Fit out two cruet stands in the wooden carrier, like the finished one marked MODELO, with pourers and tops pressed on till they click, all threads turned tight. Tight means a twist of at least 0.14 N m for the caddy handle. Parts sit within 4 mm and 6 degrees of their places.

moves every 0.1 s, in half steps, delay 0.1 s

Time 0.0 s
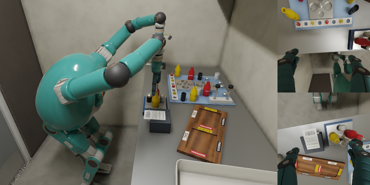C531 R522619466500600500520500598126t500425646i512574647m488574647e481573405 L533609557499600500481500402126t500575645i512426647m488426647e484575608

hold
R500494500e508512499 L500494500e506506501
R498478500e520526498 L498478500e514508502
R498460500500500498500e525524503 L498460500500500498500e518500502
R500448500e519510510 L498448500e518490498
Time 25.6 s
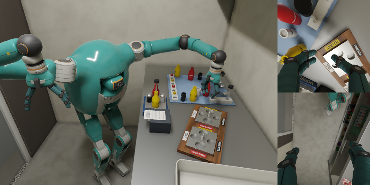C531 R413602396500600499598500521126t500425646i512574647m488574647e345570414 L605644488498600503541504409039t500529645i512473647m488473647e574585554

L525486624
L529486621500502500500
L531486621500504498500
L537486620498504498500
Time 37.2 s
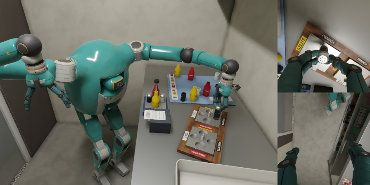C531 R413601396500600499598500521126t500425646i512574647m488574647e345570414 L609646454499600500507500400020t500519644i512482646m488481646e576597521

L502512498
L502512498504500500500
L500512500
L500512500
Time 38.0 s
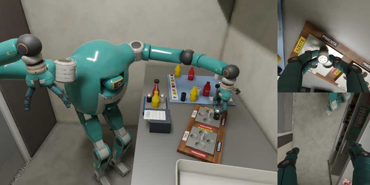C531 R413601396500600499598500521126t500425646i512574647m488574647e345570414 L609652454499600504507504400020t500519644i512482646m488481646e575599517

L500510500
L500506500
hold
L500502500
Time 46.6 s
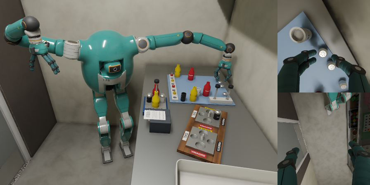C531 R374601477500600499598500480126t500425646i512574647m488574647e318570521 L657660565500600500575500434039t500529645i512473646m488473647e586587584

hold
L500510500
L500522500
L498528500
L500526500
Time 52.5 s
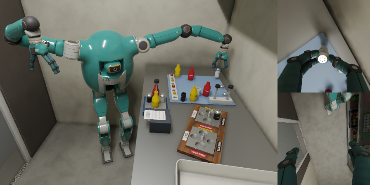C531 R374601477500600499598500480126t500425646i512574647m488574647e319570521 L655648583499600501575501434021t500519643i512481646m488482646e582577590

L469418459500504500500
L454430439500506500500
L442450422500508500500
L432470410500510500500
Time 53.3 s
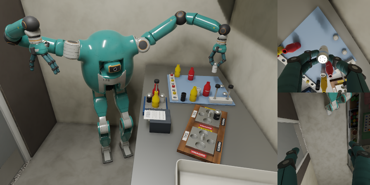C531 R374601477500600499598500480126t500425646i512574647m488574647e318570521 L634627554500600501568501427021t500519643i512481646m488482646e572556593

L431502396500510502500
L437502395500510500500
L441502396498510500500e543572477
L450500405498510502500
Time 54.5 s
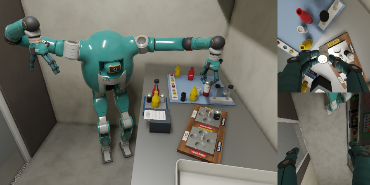C531 R374601477500600499598500480126t500425646i512574647m488574647e318570520 L600628486499600502551502414021t500519643i512481646m488481646e584591555

L466540407498508500500
L473554427498506500500
L482560454
L491558475498502498500
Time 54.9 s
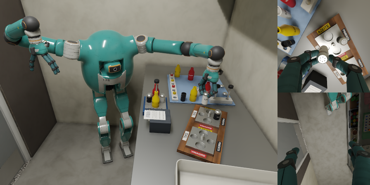C531 R374601477500600499598500480126t500425646i512574647m488574647e318570520 L593636466499600502546502411021t500519643i512481646m488481646e578594536

L497546490
L500530496500502500500
L500516498
L500506500
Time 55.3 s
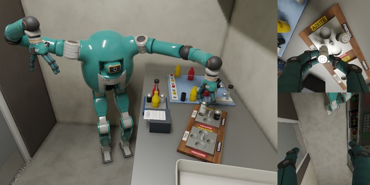C531 R374601477500600499598500480126t500425646i512574647m488574647e318570521 L592645462499600501544501410021t500519643i512481646m488481646e577598534

hold
hold
hold
L498506500504500500500t500461475i500534483m500535482
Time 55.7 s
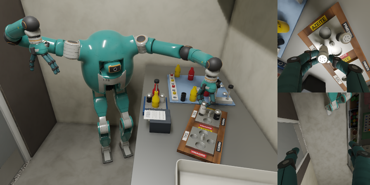C531 R374601477500600499598500480126t500425646i512574647m488574647e318570521 L592646462499600501544501410021t500519643i512481646m488481646e577598534

L498510500506500499500
L498512500506500499500
L498512500
L498514500
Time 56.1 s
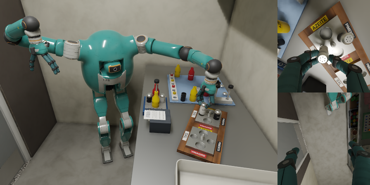C531 R374601477500600499598500480126t500425646i512574647m488574647e318570521 L591648463499600505544504410021t500519643i512481646m488481646e576599533

L500514500
L500512500
L500512500
L500514500
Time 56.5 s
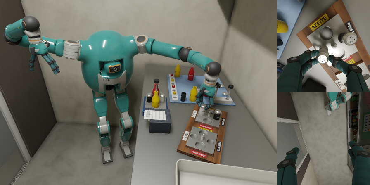C531 R374601477500600499598500480126t500425646i512574647m488574647e318570521 L591651463499600505544505410021t500519643i512481646m488481646e576600533

L500512500
L500510500
L500506500
hold
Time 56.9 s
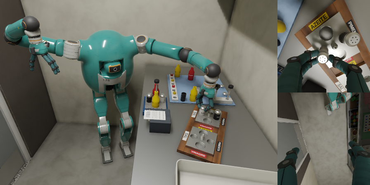C531 R374601477500600499598500480126t500425646i512574647m488574647e318570521 L591654463499600505544504410021t500519643i512481646m488482646e576601533

hold
Lt500478490i500518493m500519492
L500498500t500500501i500501500m500501500
Lt500501500i500499500m500499500
Lt500502500i500498500m500498500
Lt500502499i500497500m500497500
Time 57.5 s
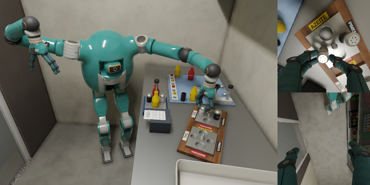C531 R374601477500600499598500480126t500425646i512574647m488574647e318570521 L591654463499600505544504410025t500521644i512479646m488480646e576601533

hold
Lt500502500i500498500m500498500
Lt500501500m500498500
L500488500t500502501i500498500m500497500
L500470500t500502501
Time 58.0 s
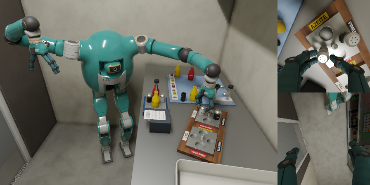C531 R374601477500600499598500480126t500425646i512574647m488574647e318570521 L591654463499600505544504410030t500524644i512476646m488477646e576601533

L504462516t500504501i500497500m500497500
L511466539
L518472568
L525478592
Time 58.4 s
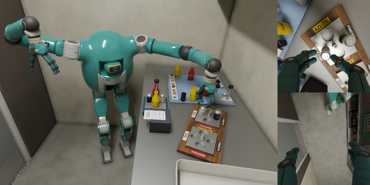C531 R374601477500600499598500480126t500425646i512574647m488574647e318570521 L592647466500600505544504410036t500527645i512473646m488474646e578598537

L529482607498500500500
L532484613
L536486614
L540486614500500500500
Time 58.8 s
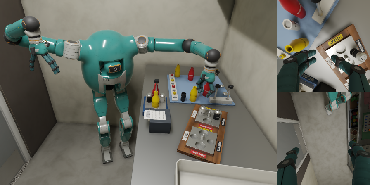C531 R374601477500600499598500480126t500425646i512574647m488574647e318570521 L598643488500600503544503410038t500528645i512473646m488473646e585593560

L548486611498500500500
L555486606
L567484599
L576486591
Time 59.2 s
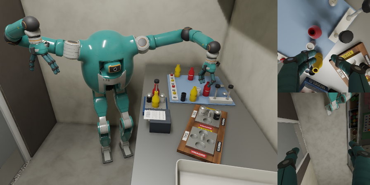C531 R374601477500600499598500480126t500425646i512574647m488574647e318570521 L608640513500600502545502410038t500528645i512473646m488473646e584578582

L587486586500500500500
L594486579498500500500
L598490573
L599496568
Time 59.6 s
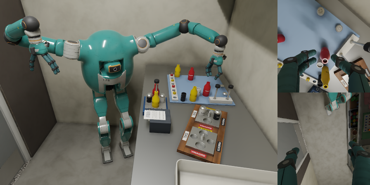C531 R374601477500600499598500480126t500425646i512574647m488574647e318570521 L626637531499600501545501411038t500528645i512473646m488473646e580569589

L594514563500500500500
L587532556
L570552544500500498500
L552570532
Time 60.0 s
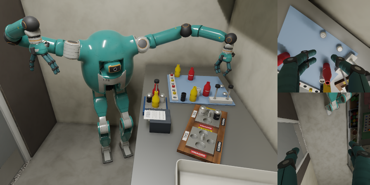C531 R374601477500600499598500480126t500425646i512574647m488574647e318570521 L646639545499600500545501411038t500528645i512473646m488473646e583577585

L535576520
L517570510
L509556505
L504540501
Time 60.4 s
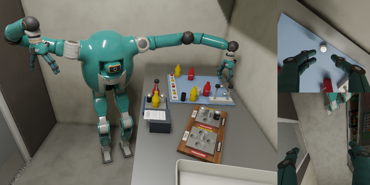C531 R374601477500600499598500480126t500425646i512574647m488574647e318570521 L654654551500600500545500410038t500528645i512473646m488473646e586588581

L502524500
L498512498
hold
hold
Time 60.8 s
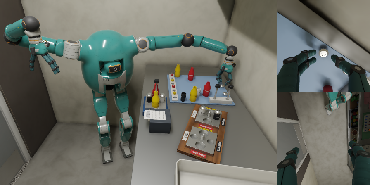C531 R374601477500600499598500480126t500425646i512574647m488574647e318570521 L654660551500600500545500411038t500528645i512473646m488473646e586591580

hold
L502502500
L502510500
L500520498
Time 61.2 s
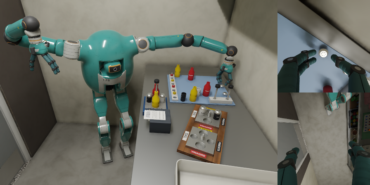C531 R374601477500600499598500480126t500425646i512574647m488574647e318570521 L654660551500600500545500411038t500528645i512473646m488473646e586591580

L500526498
L500526498
L500520500
L500514500t500497500i500504500m500504500
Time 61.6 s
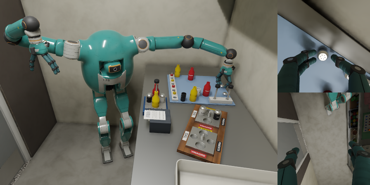C531 R374601477500600499598500480126t500425646i512574647m488574647e318570521 L654666550500600500545500411038t500528645i512473646m488473646e587594579

L500508500
L500504500t500496500i500504500m500504500
Lt500496500i500504500m500504500
Li500504500m500504500
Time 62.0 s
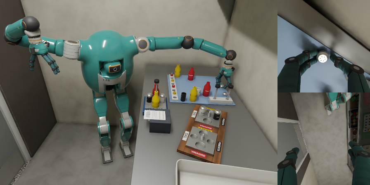C531 R374601477500600499598500480126t500425646i512574647m488574647e318570521 L654667550500600500545500411030t500524645i512476646m488477646e587595579

Lt500497500i500504500m500504500
Lt500501500i500504500m500505500
Lt500499500i500501500m500501500
Lt500493498i500504498m500504498
L500498500t500487496i500507497m500507497
L500484500t500487495i500508497m500508497
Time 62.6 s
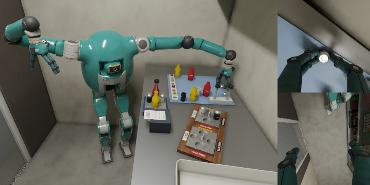C531 R374601477500600499598500480126t500425646i512574647m488574647e318570521 L654667550500600500545500411026t500523645i512480646m488480647e587595579

L494470497t500488496i500509498m500509497
L472472483
L446482470
L425488461
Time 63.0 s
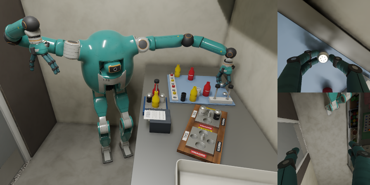C531 R374601477500600499598500480126t500425646i512574647m488574647e318570521 L652663549500600500545500411023t500521644i512480646m488480646e586590582

L416490458
L423492461
L436494468
L453496478
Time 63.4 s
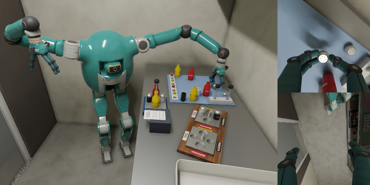C531 R374601477500600499598500480126t500425646i512574647m488574647e318570520 L636660540500600501545500411023t500521645i512480646m488480646e583577587

L470496484
L485498492
L494498497
hold
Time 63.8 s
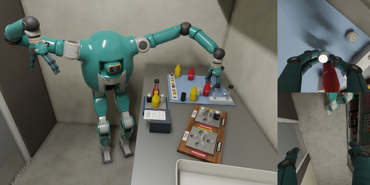C531 R374601477500600499598500480126t500425646i512574647m488574647e318570520 L628660537500600500545500411023t500521645i512480646m488480646e582573588

hold
hold
B503498503
B510493512
L500500498500502500500 B520486524
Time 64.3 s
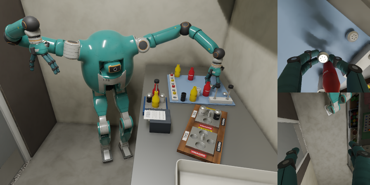C531 R374601477500600499598500480126t500425646i512574647m488574647e318570520 L628659537500600500545500411023t500521645i512480646m488480646e581573588

B530479536
B538474545
L500500496 B544471552
B546470555
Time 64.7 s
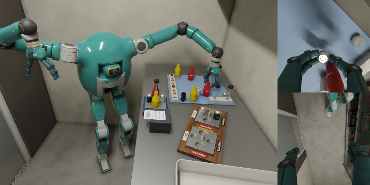C531 R380601457500600499600500490126t500425646i512574647m488574647e321570494 L627659542500600500553500415023t500521645i512480646m488480646e575573588

B546470555
B543472551
B537475544
B528481534
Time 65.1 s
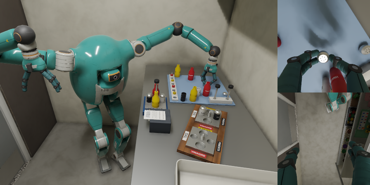C531 R394602425500600499600500506126t500425646i512574647m488574647e330570452 L624659548500600500566500425023t500521645i512480646m488480646e566573586

B518487523
B508494511
B503497505
B505493509
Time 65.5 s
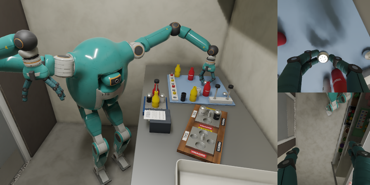C531 R403602411500600500599500514126t500425646i512574647m488574647e336570433 L623660551500600500572500430023t500521645i512480646m488480646e562573585

B510486517
B515479525
B519474531
B522470537
